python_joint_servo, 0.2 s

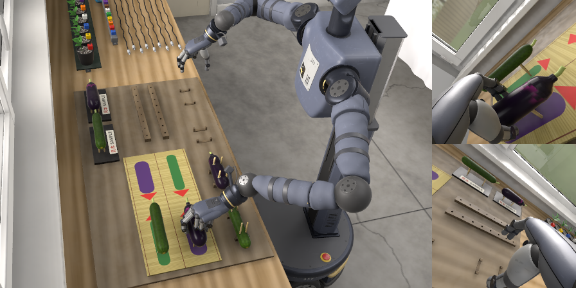R joints 55 63 -53 130 50 -85 59, 480 -240 971, 0 0 -100, 100 0 0, 80, tips 15 -1 124, 24 94 126, 7 94 125, -10 40 66, -21 40 59. L joints 46 76 -77 112 6 -48 84, 531 408 830, 28 15 -95, -94 -15 -30, 51, tips 15 -10 125, 24 -76 126, 6 -77 125, -10 -42 56, -22 -42 51. Torso joints 679. Base. Camera 653 1295 2042, -13 -71 -69, -99 12 6
right.servo_j([0.967, 1.093, -0.925, 2.271, 0.866, -1.482, 1.025])
right.gripper.move(0.080)
right.move_thumb(0.015, -0.001, 0.124)
right.move_index(0.024, 0.094, 0.126)
right.move_middle(0.007, 0.094, 0.125)
right.move_ring(-0.010, 0.040, 0.066)
right.move_little(-0.021, 0.040, 0.059)
left.servo_j([0.811, 1.329, -1.349, 1.950, 0.097, -0.834, 1.464])
left.gripper.move(0.051)
left.move_thumb(0.015, -0.010, 0.125)
left.move_index(0.024, -0.076, 0.126)
left.move_middle(0.006, -0.077, 0.125)
left.move_ring(-0.010, -0.042, 0.056)
left.move_little(-0.022, -0.042, 0.051)
torso.move(0.679)
base.move(0.000, 0.000, 0.000)

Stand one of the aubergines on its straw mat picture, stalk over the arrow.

right.move_index(0.024, 0.094, 0.125)
left.servo_j([0.817, 1.339, -1.345, 1.966, 0.110, -0.840, 1.455])
left.gripper.move(0.082)
left.move_thumb(0.015, 0.003, 0.124)
left.move_index(0.024, -0.095, 0.125)
left.move_middle(0.006, -0.094, 0.125)
left.move_ring(-0.010, -0.042, 0.061)
left.move_little(-0.022, -0.041, 0.054)
